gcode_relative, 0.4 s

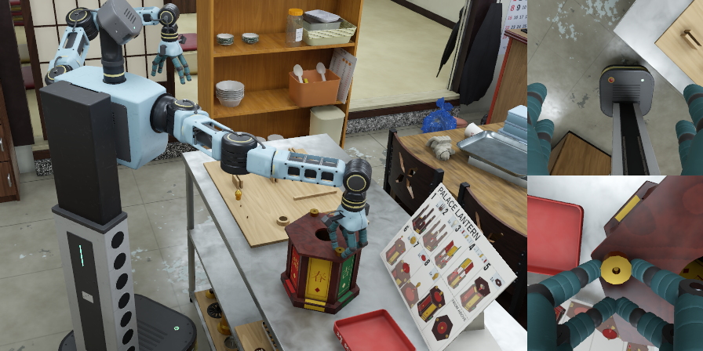R 20 -786 210, 0 1 -100, 49 87 1, 20, tips 18 -17 130, 19 19 131, -19 6 127, -19 -6 127. L 441 93 354, 0 0 -100, 0 -100 0, 112, tips 19 66 131, 19 -66 131, -19 -66 131, -19 66 131. Base. Camera -1129 -1135 1126, 76 40 -52, 49 -87 5

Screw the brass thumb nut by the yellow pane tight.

T1 G91 G1 X-13.9 Y-5.5 Z-0.2 A0.0 B-0.1 C-49.2 S5.0
T1 M100 (thumb) -0.1 -1.2 -0.1
T1 M100 (middle) 0.0 1.3 0.4
T1 M100 (ring) 0.0 -1.1 0.3
T2 G91 G1 X0.2 Y-0.3 Z0.0
